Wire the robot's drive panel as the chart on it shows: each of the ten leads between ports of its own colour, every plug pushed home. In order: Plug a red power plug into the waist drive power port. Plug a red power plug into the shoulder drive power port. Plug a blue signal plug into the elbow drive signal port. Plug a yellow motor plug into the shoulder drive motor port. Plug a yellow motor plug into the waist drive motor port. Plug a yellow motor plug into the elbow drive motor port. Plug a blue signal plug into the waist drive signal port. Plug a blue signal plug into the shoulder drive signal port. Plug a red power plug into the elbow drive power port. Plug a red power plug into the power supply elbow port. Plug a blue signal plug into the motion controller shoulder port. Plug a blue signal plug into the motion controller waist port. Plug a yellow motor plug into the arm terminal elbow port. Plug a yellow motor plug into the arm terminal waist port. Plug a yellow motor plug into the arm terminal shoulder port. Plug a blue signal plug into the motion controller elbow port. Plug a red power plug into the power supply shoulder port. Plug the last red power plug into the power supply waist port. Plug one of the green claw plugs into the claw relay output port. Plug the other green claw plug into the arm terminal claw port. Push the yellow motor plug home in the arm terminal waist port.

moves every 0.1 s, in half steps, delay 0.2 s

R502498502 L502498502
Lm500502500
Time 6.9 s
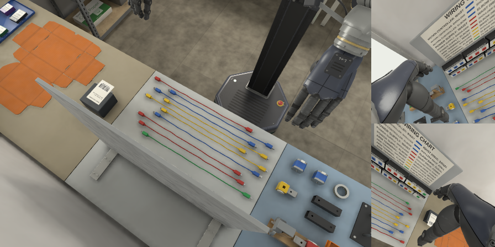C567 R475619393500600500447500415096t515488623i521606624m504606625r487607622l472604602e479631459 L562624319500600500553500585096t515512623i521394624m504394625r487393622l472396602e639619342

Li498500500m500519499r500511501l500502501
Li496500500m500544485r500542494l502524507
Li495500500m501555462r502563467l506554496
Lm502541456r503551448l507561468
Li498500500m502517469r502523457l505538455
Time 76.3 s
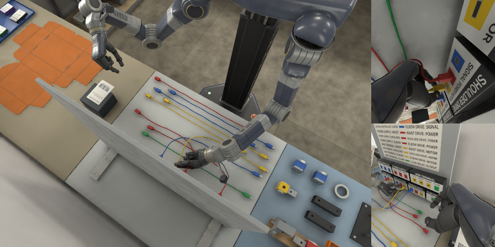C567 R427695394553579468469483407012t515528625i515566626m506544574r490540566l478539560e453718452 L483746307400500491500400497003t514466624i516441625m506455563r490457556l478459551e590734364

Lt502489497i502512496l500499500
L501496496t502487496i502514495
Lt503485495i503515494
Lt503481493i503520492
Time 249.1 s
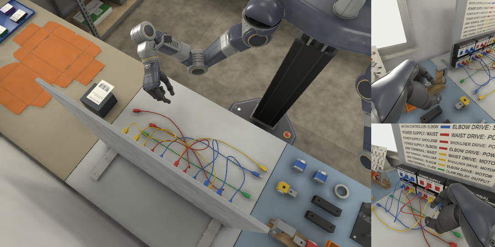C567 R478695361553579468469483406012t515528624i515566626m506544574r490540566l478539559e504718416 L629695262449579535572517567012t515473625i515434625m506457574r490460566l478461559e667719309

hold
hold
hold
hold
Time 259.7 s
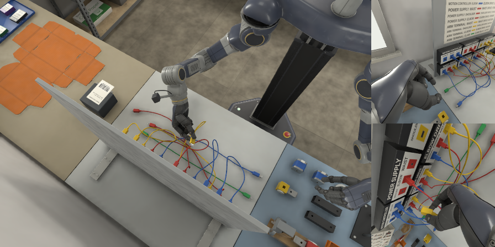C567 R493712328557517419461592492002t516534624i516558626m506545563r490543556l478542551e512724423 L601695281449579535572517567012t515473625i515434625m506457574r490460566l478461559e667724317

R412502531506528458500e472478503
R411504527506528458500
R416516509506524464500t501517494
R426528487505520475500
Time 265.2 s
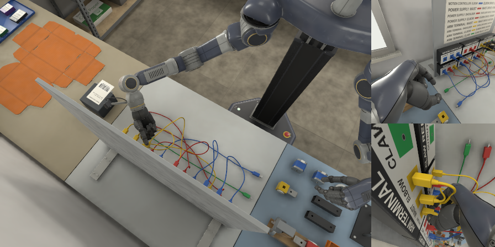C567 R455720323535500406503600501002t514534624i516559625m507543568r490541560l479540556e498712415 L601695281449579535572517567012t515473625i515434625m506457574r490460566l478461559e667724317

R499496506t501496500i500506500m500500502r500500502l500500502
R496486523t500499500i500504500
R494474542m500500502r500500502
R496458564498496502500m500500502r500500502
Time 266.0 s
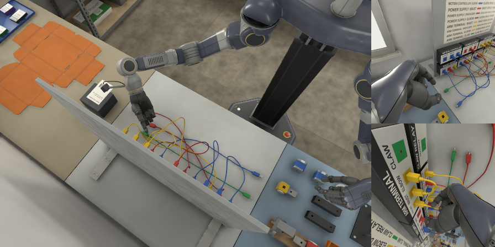C567 R459710340542501409492600498013t515527625i515568625m507543574r490540566l479539560e500713424 L601695281449579535572517567012t515473625i515434625m506457574r490460566l478461559e667724317

R519496503
hold
hold
Re496494509
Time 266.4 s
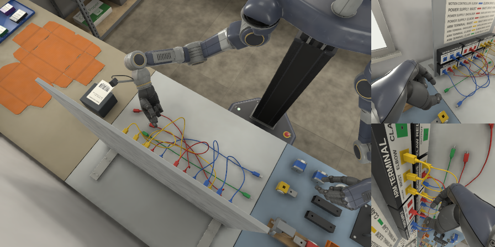C567 R464709340546503411486599496012t515527625i515566625m507543574r490540566l479539560e503715425 L601695281449579535572517567012t515473625i515434625m506457574r490460566l478461559e667724317

Re490484524
Re487472537
R500498502e486466543
R500498502e486460543
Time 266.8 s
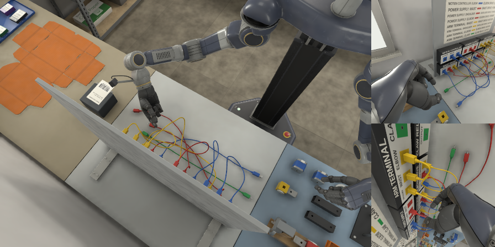C567 R464709340547503412486599496012t515527625i515566625m507543574r490540566l479539560e501712430 L601695281449579535572517567012t515473625i515434625m506457574r490460566l478461559e668724317

Re485458541
Re485454539
Re485450537
R502498502e486448533
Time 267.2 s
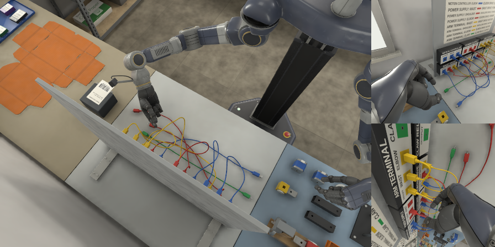C567 R463709340547503412486599496012t515527625i515566625m507543574r490540566l479539560e498703440 L601695281449579535572517567012t515473625i515434625m506457574r490460566l478461559e667724317

Re487446529
Re491462518
hold
hold
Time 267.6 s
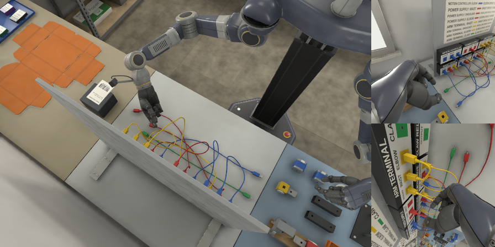C567 R464709340547503412486599496012t515527625i515566625m507543574r490540566l479539560e495692446 L601695281449579535572517567012t515473625i515434625m506457574r490460566l478461559e667724317

R545506490495486517500
R589512477490474534500e521524514
R607512472487470541500e523524514
R607514474489470541500e520524509
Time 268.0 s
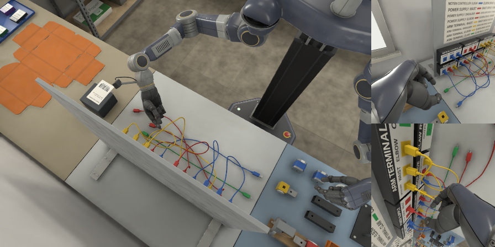C567 R473711338554506416474596490012t515527625i515566625m507543574r490540566l479539560e498695447 L601695281449579535572517567012t515473625i515434625m506457574r490460566l478461559e667724317

R607516474489470541500e515522503
R605518472489470541500e512520498
R607520472489468541500e507518493
R607522474489468539500e502514487
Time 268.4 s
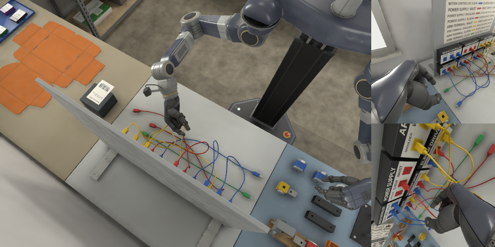C567 R497715332569519430450582474012t515527625i515566625m507543574r490540566l479539560e501700449 L601695281449579535572517567012t515473625i515434625m506457574r490460566l478461559e668724317

R607522474489470539500
R607524474489470541500
R607526474489470541500
R607530474489470541500e487518454
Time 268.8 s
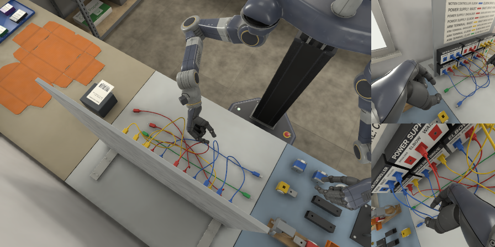C567 R524722326575539447435558451012t515527625i515566625m507543574r490540566l479539560e501703445 L601695281449579535572517567012t515473625i515434625m506457574r490460566l478461559e667724317

R607534474489470541500e489524443
R609538474489472539500e498536433
R609540474489472539500e508544425
R609542474489470541500
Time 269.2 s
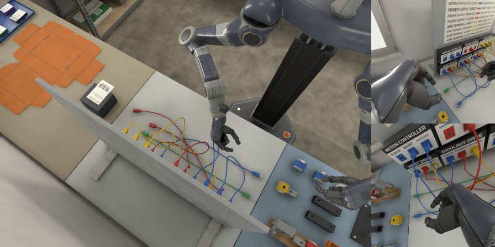C567 R546730321572555459435536434012t515527625i515566625m507543574r490540566l479539560e500709433 L601695281449579535572517567012t515473625i515434625m506457574r490460566l478461559e668724317

R607542472489470541500
R598540470489472541500
R564544462490476536500
R526546453491480528500e505502440
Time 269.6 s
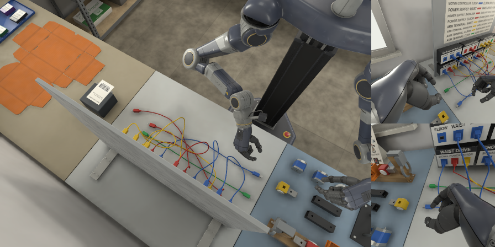C567 R569740315561573469445511417012t515527625i515566625m507543574r490540566l479539560e505720413 L601695281449579535572517567012t515473625i515434625m506457574r490460566l478461559e667724317

R488536457493488516500e488488466
R466522468497496507500e483484487
R470510483
hold
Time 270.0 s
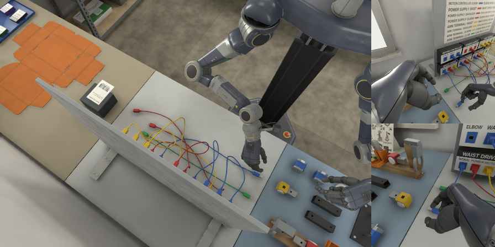C567 R569748306553580472453500412012t515527625i515566625m507543574r490540566l479539560e505719405 L601695281449579535572517567012t515473625i515434625m506457574r490460566l478461559e667724317

hold
hold
R491516496
R484532491
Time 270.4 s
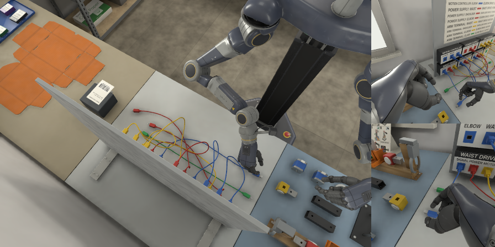C567 R568749305553580472453500412012t515527625i515566625m507543574r490540566l479539560e504718405 L601695281449579535572517567012t515473625i515434625m506457574r490460566l478461559e667724317

R486534490
R489530494
R493524497498500500500
R496518499
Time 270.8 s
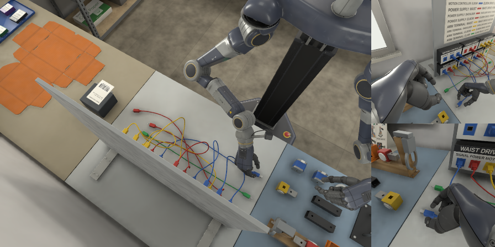C567 R565756303553580472453500412012t515527625i515566625m507543574r490540566l479539560e505719406 L601695281449579535572517567012t515473625i515434625m506457574r490460566l478461559e667724317

R498514500
R500512502
hold
hold
